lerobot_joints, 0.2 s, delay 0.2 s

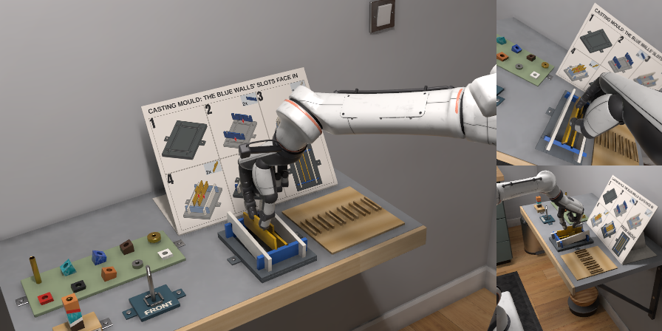R joints -30 -6 106 -34 58 28, 538 235 89, -4 11 -99, 100 -4 -4, 12, tips 21 44 176, 22 92 178, 9 62 94, -14 58 84, -30 54 79. Torso joints 311. Camera -462 752 803, 79 -40 -47, -48 -87 -8
{"j1.pos": -30.5, "j2.pos": -6.5, "j3.pos": 106.2, "j4.pos": -34.3, "j5.pos": 58.0, "j6.pos": 27.7, "grip.pos": 9, "thumb_x.pos": 21.3, "thumb_y.pos": 43.7, "thumb_z.pos": 176.1, "index_x.pos": 21.7, "index_y.pos": 91.9, "index_z.pos": 178.1, "middle_x.pos": 9.2, "middle_y.pos": 61.6, "middle_z.pos": 94.1, "ring_x.pos": -13.6, "ring_y.pos": 57.8, "ring_z.pos": 84.2, "little_x.pos": -30.1, "little_y.pos": 54.0, "little_z.pos": 79.2, "t1.pos": 310.8}

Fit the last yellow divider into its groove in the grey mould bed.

{"j1.pos": -31.0, "j2.pos": -8.2, "j3.pos": 109.6, "j4.pos": -35.5, "j5.pos": 53.5, "j6.pos": 31.7, "grip.pos": 0, "thumb_x.pos": 22.2, "thumb_y.pos": 52.8, "thumb_z.pos": 173.2, "index_x.pos": 23.1, "index_y.pos": 80.2, "index_z.pos": 174.9, "middle_x.pos": 9.1, "middle_y.pos": 61.7, "middle_z.pos": 94.8, "ring_x.pos": -13.9, "ring_y.pos": 58.1, "ring_z.pos": 84.4, "little_x.pos": -28.7, "little_y.pos": 54.7, "little_z.pos": 79.1, "t1.pos": 310.8}
